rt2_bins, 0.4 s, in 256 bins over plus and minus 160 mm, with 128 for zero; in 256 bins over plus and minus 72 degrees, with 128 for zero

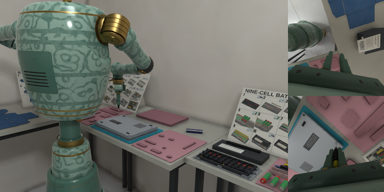R 440 -2 119, 0 -1 -100, 82 57 0, 14. L 264 387 199, 1 0 -100, 76 64 1, 22. Base. Camera -842 -786 506, 88 42 -22, 43 -90 1

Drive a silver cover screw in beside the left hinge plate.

0 128 128 130 128 128 205 254 128 128 128 128 128 128 204 128 128 128
